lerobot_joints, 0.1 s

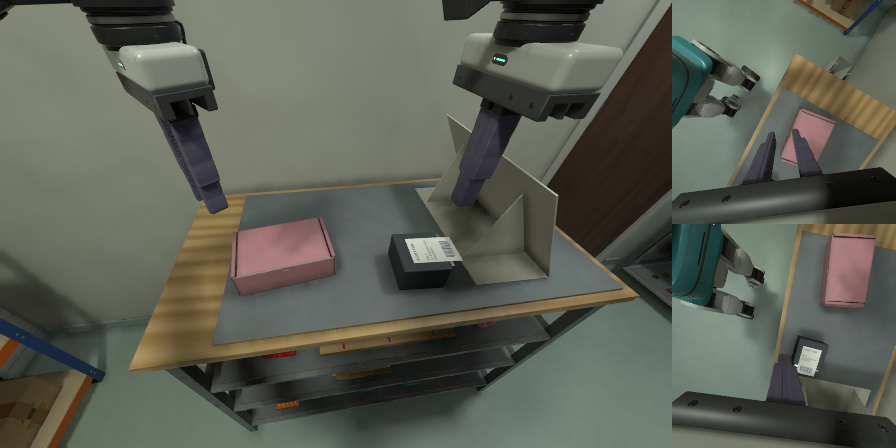R joints 136 36 -110 96 -53 95 135, 422 -171 331, 0 0 -100, 98 18 0, 0. L joints 124 38 -94 96 -61 103 16, 422 169 329, 0 0 -100, 71 70 0, 30. Torso joints 365. Base. Head 0 42. Camera 154 0 520, 74 0 -67, 0 -100 0
{"right_j1.pos": 135.5, "right_j2.pos": 36.0, "right_j3.pos": -110.1, "right_j4.pos": 96.1, "right_j5.pos": -53.4, "right_j6.pos": 95.0, "right_j7.pos": 135.1, "right_grip.pos": 0, "left_j1.pos": 123.5, "left_j2.pos": 37.7, "left_j3.pos": -93.9, "left_j4.pos": 96.3, "left_j5.pos": -61.5, "left_j6.pos": 103.2, "left_j7.pos": 15.8, "left_grip.pos": 23, "t1.pos": 364.7, "forward.pos": 0.0, "left.pos": 0.0, "turn_left.pos": 0.0, "pan.pos": 0.0, "tilt.pos": 42.1}

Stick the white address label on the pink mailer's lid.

{"right_j1.pos": 135.5, "right_j2.pos": 36.0, "right_j3.pos": -110.2, "right_j4.pos": 96.1, "right_j5.pos": -53.4, "right_j6.pos": 95.0, "right_j7.pos": 135.5, "right_grip.pos": 0, "left_j1.pos": 123.5, "left_j2.pos": 37.7, "left_j3.pos": -93.9, "left_j4.pos": 96.4, "left_j5.pos": -61.5, "left_j6.pos": 103.2, "left_j7.pos": 15.8, "left_grip.pos": 23, "t1.pos": 364.7, "forward.pos": -23.4, "left.pos": 1.5, "turn_left.pos": -6.4, "pan.pos": -0.1, "tilt.pos": 42.1}
